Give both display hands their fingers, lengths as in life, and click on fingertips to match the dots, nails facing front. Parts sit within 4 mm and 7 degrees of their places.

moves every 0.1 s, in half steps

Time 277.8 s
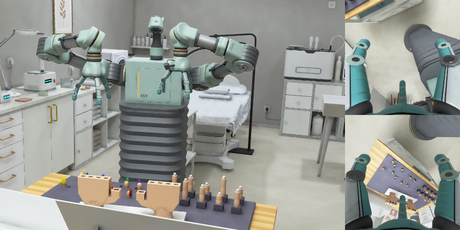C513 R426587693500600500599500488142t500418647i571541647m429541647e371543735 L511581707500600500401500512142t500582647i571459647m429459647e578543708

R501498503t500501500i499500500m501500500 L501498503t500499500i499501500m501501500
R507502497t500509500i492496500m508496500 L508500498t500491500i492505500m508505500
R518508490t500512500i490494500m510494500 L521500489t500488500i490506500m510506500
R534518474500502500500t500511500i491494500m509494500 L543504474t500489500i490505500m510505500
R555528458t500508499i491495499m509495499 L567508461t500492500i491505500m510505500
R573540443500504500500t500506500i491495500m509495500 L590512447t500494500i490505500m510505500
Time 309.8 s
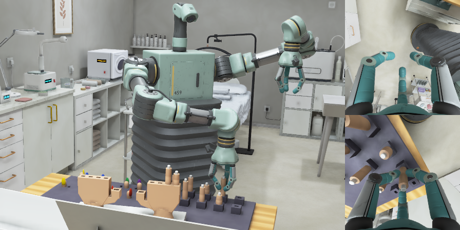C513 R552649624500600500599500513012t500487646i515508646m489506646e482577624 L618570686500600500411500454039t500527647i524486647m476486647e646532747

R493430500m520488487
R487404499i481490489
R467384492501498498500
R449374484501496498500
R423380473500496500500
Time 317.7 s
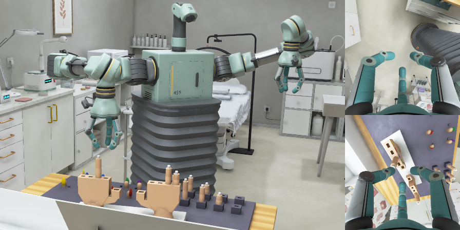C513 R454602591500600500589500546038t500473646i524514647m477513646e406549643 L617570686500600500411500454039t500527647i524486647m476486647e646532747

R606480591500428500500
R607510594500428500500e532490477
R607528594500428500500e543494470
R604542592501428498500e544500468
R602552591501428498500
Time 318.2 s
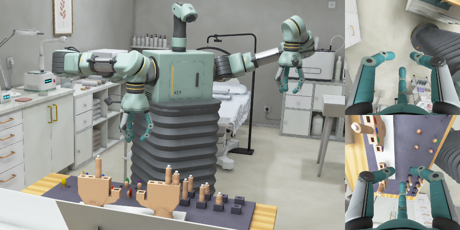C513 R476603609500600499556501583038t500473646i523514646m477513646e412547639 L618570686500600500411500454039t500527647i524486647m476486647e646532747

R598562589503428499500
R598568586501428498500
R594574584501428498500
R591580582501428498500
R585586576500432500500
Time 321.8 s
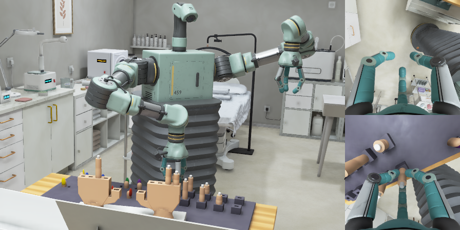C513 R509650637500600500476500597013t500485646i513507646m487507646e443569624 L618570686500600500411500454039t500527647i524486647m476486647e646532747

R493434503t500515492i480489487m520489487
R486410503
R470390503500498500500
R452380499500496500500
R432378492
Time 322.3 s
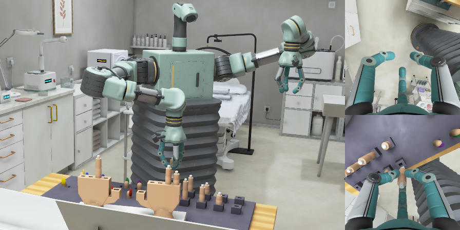C513 R505633637500600499476501597012t500485646i512507646m488507646e437559625 L618570686500600500411500454039t500527647i524486647m476486647e646532747

R420382482502494501500t500516490i478488485m522487485
R411390473t500519489i475487483m524486483e404436548
R406398463502494501500t500520487i473485480m527484480
R402408453500494500500t500520488
R400416445500494500500
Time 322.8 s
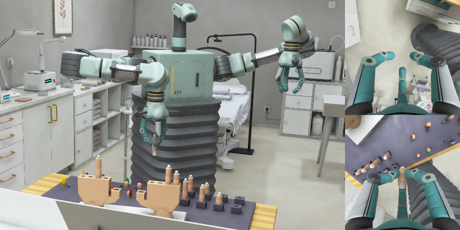C513 R488612631500600500472500596012t500486645i512507646m488507646e418547635 L618570686500600500411500454039t500527647i524486647m476486647e646532747

R398424437500494500500
R396432429
R398442421500494500500
R398450414
R401462408499494502500
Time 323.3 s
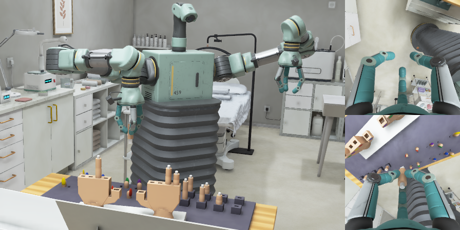C513 R467599616501600500469500595012t500486645i512507646m488507646e403546646 L618570686500600500411500454039t500527647i524486647m476486647e646532747

R402472402499494502500
R404488399499494502500
R407504398499494502500
R417530402499494502500e511502490
R427554412e517506482
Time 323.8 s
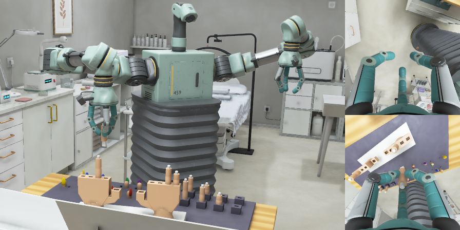C513 R448597596501600501466499594012t500486645i512507646m488507646e401546648 L617570686500600500411500454039t500527647i524486647m476486647e646532747

R449574437497496501500
R469580463
R488568486
R497548498
R501524503
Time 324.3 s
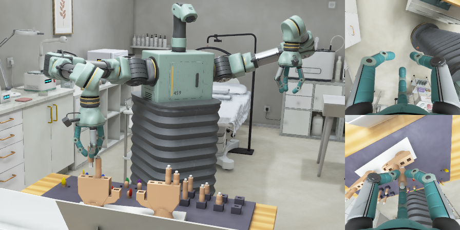C513 R441611587500600500464500593012t500486645i512507646m488507646e402550646 L617570686500600500411500454039t500527647i524486647m476486647e645532747

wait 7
R501496503
hold
hold
hold
hold
R502496504
hold
hold
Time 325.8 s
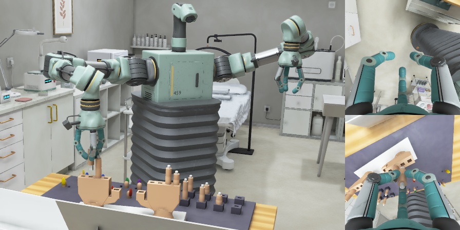C513 R442613587500600500464500593012t500486645i512507646m488507646e402551646 L617570686500600500411500454039t500527647i524486647m476486647e646532747

hold
R500510504
R500522504
R500528504
R500524504i473486480m527485480
R501520503
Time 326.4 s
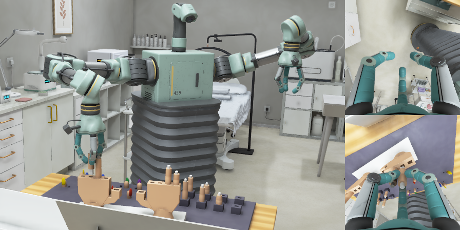C513 R442617587500600500464500593012t500486645i512507646m488507646e402552646 L617570686500600500411500454039t500527647i524486647m476486647e646532747

R500518504
R500514504
R500512504
R500508504
hold
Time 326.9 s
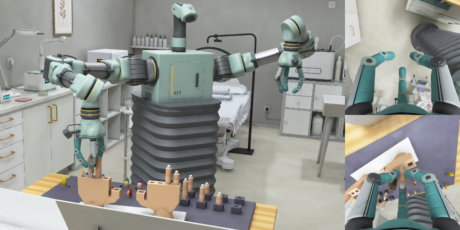C513 R441620587500600500464501593012t500486645i512507646m488508646e402553646 L617570686500600500411500454039t500527647i524486647m476486647e646532747

hold
hold
R499512502
R499522502
R498532503
R495534504
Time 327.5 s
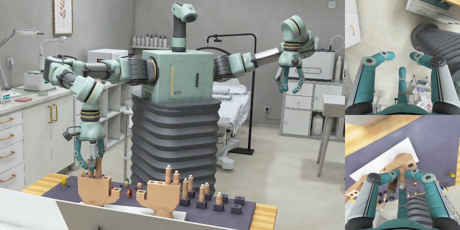C513 R441622587500600499464501593012t500486645i511507645m488508646e402554646 L618570686500600500411500454039t500527647i524486647m476486647e645532747

R495528504
hold
Ri474484481m526484481
hold
R498516503
hold
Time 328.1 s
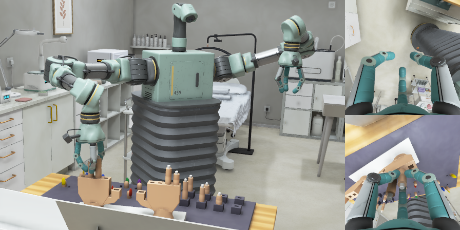C513 R441623587501600499464501593011t500486645i512507645m488507645e402555645 L618570686500600500411500454039t500527647i524486647m476486647e645532747

R498512503t500510495i486492492m514492492
R501506503t500499500i499500500m501500500
R501500503t500499500i501501500m499501500
R501496503502500501500t500498500i502501500m498501500
R501480503t500497500i502501500m497501500
R501454503t500491500i508505500m492504500
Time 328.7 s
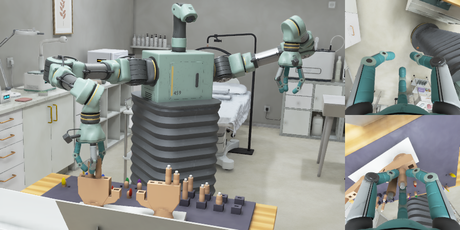C513 R441623587500600500464500593019t500482645i515509646m485509645e402554645 L617570686500600500411500454039t500527647i524486647m476486647e645532747

R508422507t500490501i511506501m490505501
R520392514500502500500i508505501m492504501
R540384526500504500500
R566390537
R590420551502506501500e528458484
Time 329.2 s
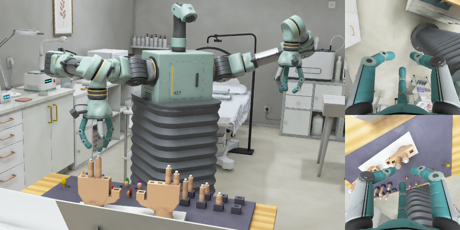C513 R448603590500600500466500594038t500473646i524514647m476513646e403548646 L617570686500600500411500454039t500527647i524486647m476486647e646532747

R609454560502506501500e539466474
R619488566502506501500e544478468
R621516567500506500500e547492465
R619538566500506500500
R614552563500506500500
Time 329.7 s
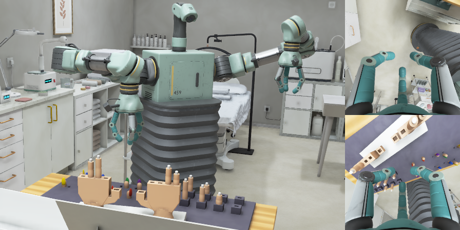C513 R472603602499600500470500595038t500473646i524514647m476513646e410544640 L618570686500600500411500454039t500527647i524486647m476486647e646532747

R610564561501506498500
R605574558501506498500
R600582555501506498500
R595590552499506497500
R587596549498506499500
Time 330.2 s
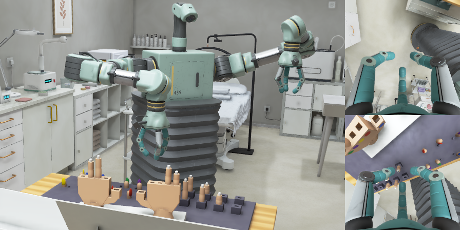C513 R493619613500600500473500596038t500473646i524514647m476513646e424550631 L618570686500600500411500454039t500527647i524486647m476486647e646532747

R577604546499506497500
R562604537
R543600526501504498500
R525582517
R511560509e524528491
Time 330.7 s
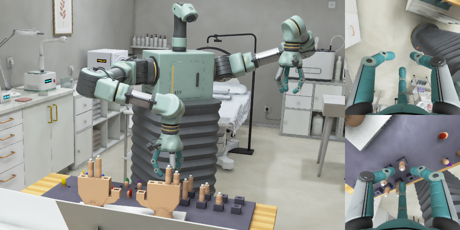C513 R503639619500600501476499597038t500473646i524514647m476513646e435561626 L618570686500600500411500454039t500527647i524486647m476486647e646532747

R501536505e514516497
R499516502
hold
hold
hold
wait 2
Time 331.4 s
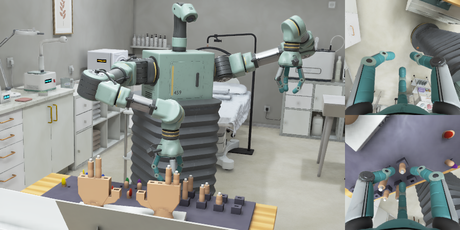C513 R504643619500600500476500597038t500473646i524514647m476513646e436563625 L618570686500600500411500454039t500527647i524486647m476486647e646532747

hold
hold
hold
R496498502
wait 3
R499498502
hold
hold
R499514502t500504500i496497500m504498500
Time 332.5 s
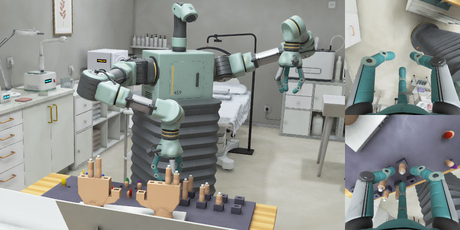C513 R503643619500600500476500597038t500473646i524514647m476513646e436563625 L618570686500600500411500454039t500527647i524486647m476486647e646532747

R499528502
R499542502i496497500m504498500
R499544502t500504500i495498500m504498500
R499536502i495498500m504498500
R499526502t500504500i495498500m504498500
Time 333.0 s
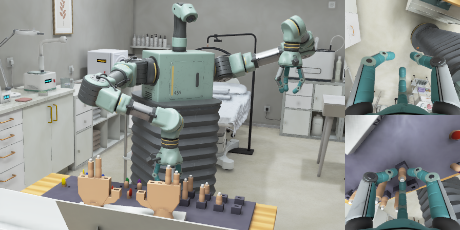C513 R504651619500600501476500597024t500479646i517510647m482510646e437567625 L618570686500600500411500454039t500527647i524486647m476486647e646532747

R499514502t500504500i495497500m504498500
Rt500504500i496497500m504498500
Rt500504501i495497500m504497500
Rt500504501i495497500m504497500
Rt500503498i494497497m505497497
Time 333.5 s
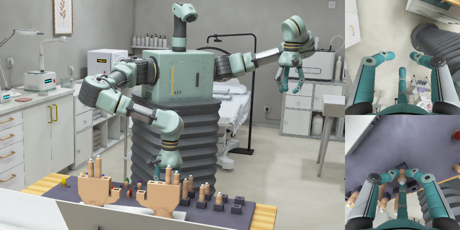C513 R504652619500600500476500597015t500484648i512507648m486508647e437568625 L618570686500600500411500454039t500527647i524486647m476486647e646532747

R499496502t500512493i484491489m516491490
R499482502t500520487i475485480m525486481
R499462502t500522487i473484479m527485480
R496430500
R488406497
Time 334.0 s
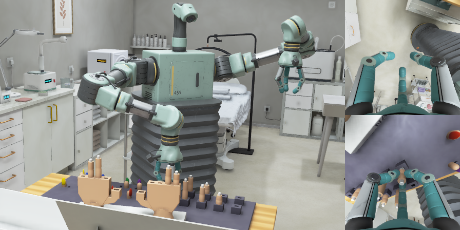C513 R503646619500600500476500597012t500485645i511506646m487507646e437566625 L618570686500600500411500454039t500527647i524486647m476486647e646532747

R474384489500498500500t500520488
R458372484500496500500
R440372476500494500500
R425376469500494500500
R413386462500494500500
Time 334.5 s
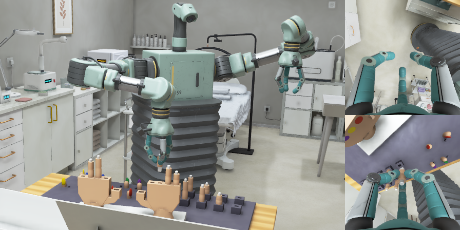C513 R493622614501600500473500596012t500485645i511506646m487507646e426553630 L618570686500600500411500454039t500527647i524486647m476486647e646532747

R406394458500494500500
R398402456
R392410454501494503500
R387418451499494502500
R384426449499494502500e449476542
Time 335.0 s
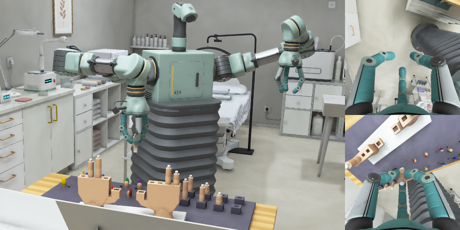C513 R472603604500600500470500595012t500485645i511506646m487507646e412546639 L618570686500600500411500454039t500527647i524486647m476486647e646532747

R378438446500494500500e452482541
R375450444500494500500
R370470444500494500500
R370492444499494502500
R382528448499494502500
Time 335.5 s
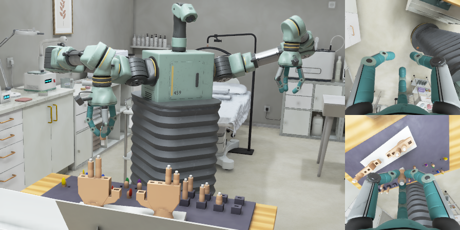C513 R447596593501600500466500594012t500485645i511506646m487507646e402545647 L617570686500600500411500454039t500527647i524486647m476486647e646532747

R398560456499494502500
R431584471
R460588485
R483572497
R495550501
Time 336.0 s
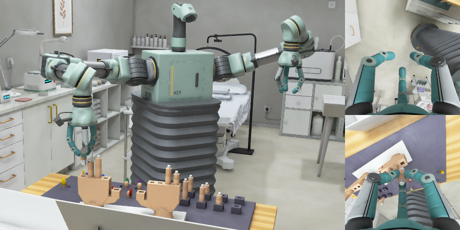C513 R435612588500600500464500593012t500485645i511506646m487507646e399551649 L617570686500600500411500454039t500527647i524486647m476486647e646532747

R501526503
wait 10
R502496504
hold
hold
hold
hold
R498508503
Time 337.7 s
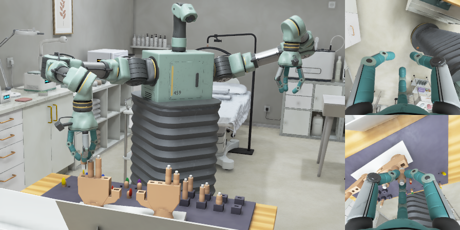C513 R435614588500600500464500593012t500485645i511506646m487507646e399552649 L617570686500600500411500454039t500527647i524486647m476486647e646532747

R497520505
R495526504
R498524503
R498520503500500500500
R501518503
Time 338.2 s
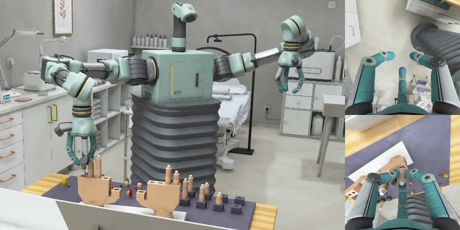C513 R435619588500600500464500593012t500485645i511506646m487507646e399554649 L617570686500600500411500454039t500527647i524486647m476486647e646532747

R500514504
R501512503
hold
hold
hold
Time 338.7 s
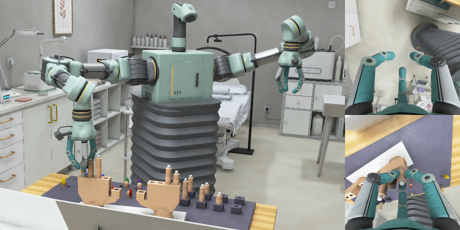C513 R435622588500600500464500593012t500485645i511506646m487507646e399555649 L617570686500600500411500454039t500527647i524486647m476486647e646532747

hold
R499510502
R499520502
R496530502
R496532502
R495524504
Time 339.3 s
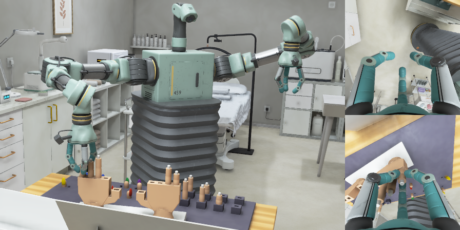C513 R435625588500600500464500593011t500486645i511506646m487507645e399556648 L618570686500600500411500454039t500527647i524486647m476486647e646532747

R495516504
hold
Ri475484481m526485482
hold
Ri474485480m526485481
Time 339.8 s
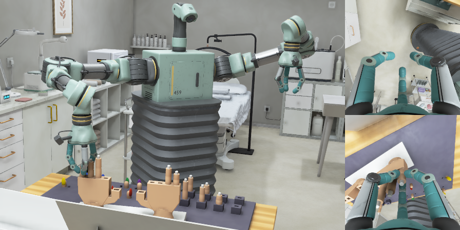C513 R435625588501600499464501593011t500485645i511506646m488507645e399556648 L618570686500600500411500454039t500527647i524486647m476486647e646532747

R496512502t500511495i486492491m514492492
R499504502t500501500i499500500m501500500
R499500502t500498500i501500500m499501500
R499496502t500497500i502501500m498501500
R501478503t500496500i503501500m497501500
R502450504t500491500i510505500m493504500
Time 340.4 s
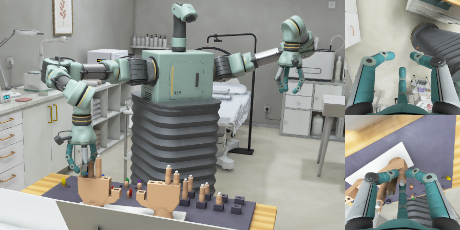C513 R435625587500600500464500593018t500482645i513508646m485509646e399556648 L617570686500600500411500454039t500527647i524486647m476486647e645532747

R512416507t500491501i511506501m490505501e505468499
R529386515500502500500m493504501
R557382522
R587394533500504500500i501501500
R615424541500506500500t500499500
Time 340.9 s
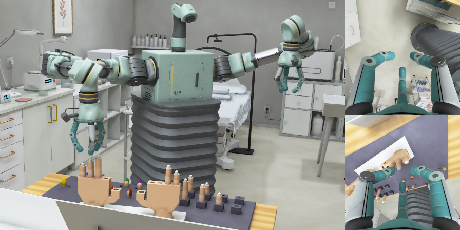C513 R442606590500600500465500594038t500473646i524514647m476513646e401549648 L617570686500600500411500454039t500527647i524486647m476486647e645532747

R633456547
R641484549500506500500
R643508550502506501500
R640524551500506500500
R638534550500506500500
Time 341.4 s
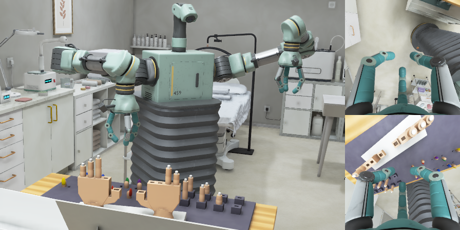C513 R469602599499600500469500595038t500473646i524514646m476514647e412544640 L618570686500600500411500454039t500527647i524486647m476486647e645532747

R635544550501506498500e586504446
R635552548501506498500
R630560547501506498500
R627566545500506500500
R622574545500506500500
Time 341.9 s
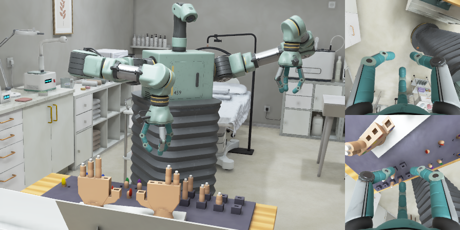C513 R496613608499600500473500596038t500473646i524514646m476514647e429547629 L618570686500600500411500454039t500527647i524486647m476486647e646532747

R617582542498506499500
R604586536499506497500
R582586530
R557574522
R530560513
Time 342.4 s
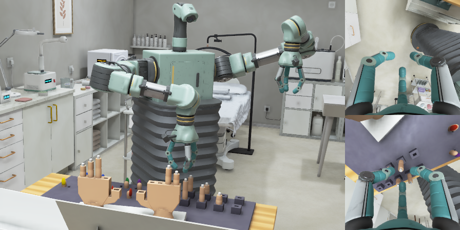C513 R517630614500600500476500597038t500473646i524514646m476514647e448557623 L618570686500600500411500454039t500527647i524486647m476486647e646532747

R510538506
R501520503
hold
hold
hold
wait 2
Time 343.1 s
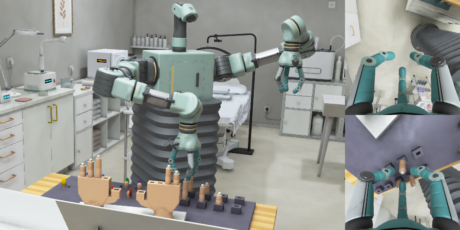C513 R518636615500600500476500597038t500473646i524514646m476514647e450560622 L618570686500600500411500454039t500527647i524486647m476486647e646532747

hold
hold
hold
R495498501
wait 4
R499520502t500504500i496498500m504498500
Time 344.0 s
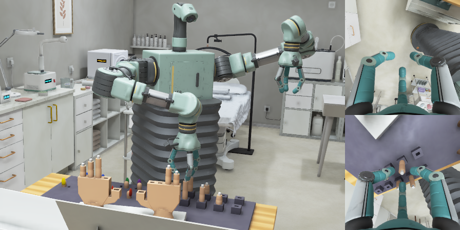C513 R518636615500600500476500597038t500473646i524514646m476514647e449560622 L618570686500600500411500454039t500527647i524486647m476486647e646532747

R499542502
R497564501t500504500i496498500m504498500
R497568501t500504500i496497500m504497500
R497558501t500504500i496497500m504497500
R499540502t500504500i496497500m504497500
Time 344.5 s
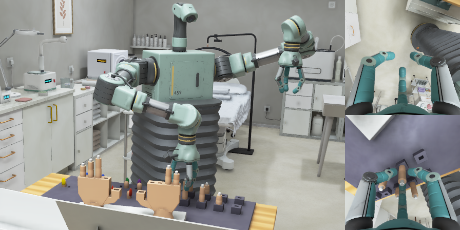C513 R518647615500600500476500597025t500479646i518510647m482510647e450567622 L618570686500600500411500454039t500527647i524486647m476486647e646532747

R499522502t500504500i496498500m505498500
Rt500504500i496498500m505498500
Rt500504500i496498500m505498500
Rt500504500i496497500m502499500
Rt500503499i495497498m505497498
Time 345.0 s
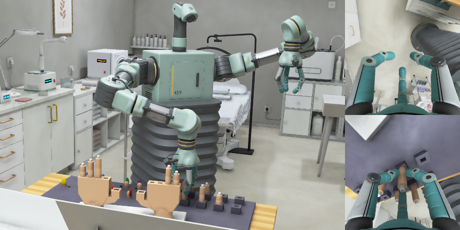C513 R518650615500600500476500597016t500484647i514508647m486508647e451569622 L618570686500600500411500454039t500527647i524486647m476486647e646532747

R497496501t500511494i484491490m516490490
R497484501t500516491i479488486m522487485
R497464501
R497434501i481489487
R497408498t500514492m520488487
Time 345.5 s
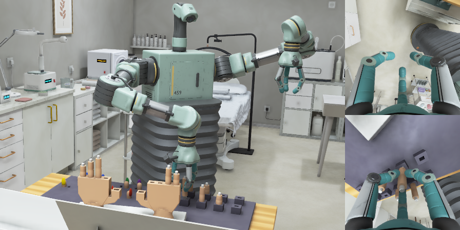C513 R518646614500600500476500597012t500485646i512507646m488507646e450566622 L618570686500600500411500454039t500527647i524486647m476486647e646532747

R494384494500496500500e495424501
R489370487500494500500e488416504
R484364476500492500500
R478362466
R470368452500494500500
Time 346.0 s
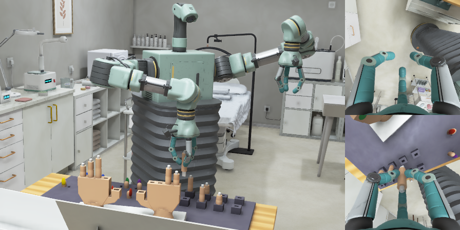C513 R516621611501600500473500596012t500485646i512507646m488507646e446550623 L618570686500600500411500454039t500527647i524486647m476486647e646532747

R463376441502492501500
R455386427500492500500
R448400415500492500500
R442422402500492500500
R435450394499492502500
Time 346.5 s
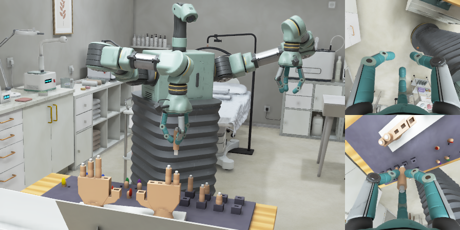C513 R507599596500600500468500595012t500485645i512507646m488507646e443538627 L618570686500600500411500454039t500527647i524486647m476486647e646532747

R437494395499492502500
R443536408499494502500t500516492i480489487m521488486
R460568434500494500500
R476580462t500518490i477488484m524486483
R488568486t500514493i481490488m520488487
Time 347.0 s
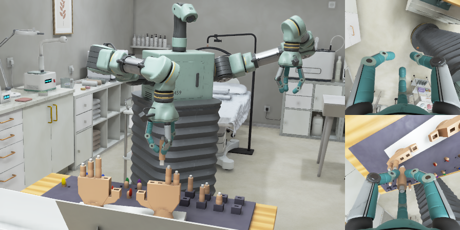C513 R497605578500600501464499593012t500485646i512507646m488507646e444542625 L618570686500600500411500454039t500527647i524486647m476486647e646532747

R494548499
R498524503
R500510504497500501500
hold
hold
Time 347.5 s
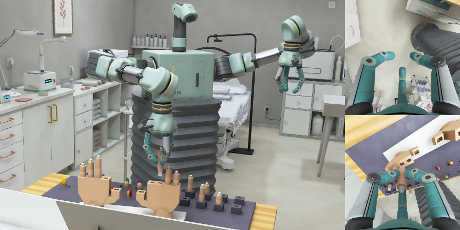C513 R496612578500600500464500593012t500485646i512507646m488507646e443546625 L618570686500600500411500454039t500527647i524486647m476486647e646532747

hold
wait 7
R501496503
hold
hold
R498510503500502500500
